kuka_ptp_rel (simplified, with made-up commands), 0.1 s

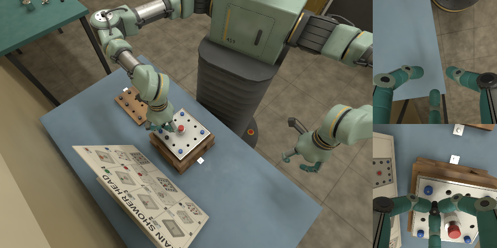R joints 93 29 -93 102 -121 106 74, 486 -107 137, -1 0 -100, -83 56 1, 11, tips 0 -14 131, 11 7 131, -11 6 131. L joints 124 69 -124 127 -112 98 -152, 371 345 169, 0 0 -100, -100 -7 0, 39, tips 0 27 146, 24 -14 147, -24 -14 147. Torso joints 366. Base. Camera 744 160 818, -40 -26 -88, -52 85 -1

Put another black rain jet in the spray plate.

R: PTP_REL {A1 -0.37, A2 -2.05, A3 0.00, A4 -2.65, A5 0.08, A6 -0.44, A7 -0.67}
R: GRIP(0.0)
L: PTP_REL {A1 0.01, A2 -0.04, A3 0.02, A4 0.04, A5 0.00, A6 0.01, A7 0.07}
L: GRIP(39.9)
